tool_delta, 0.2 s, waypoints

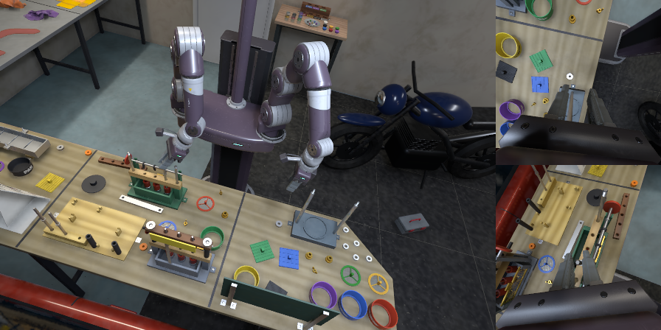R -214 904 721, -55 82 -15, -27 0 96, 19. L 282 859 639, -16 99 5, 24 -1 97, 36. Base. Camera 1132, 10 77 64, 99 -13 0

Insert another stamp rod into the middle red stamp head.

R520499477500501500500 L500500500 B500501500
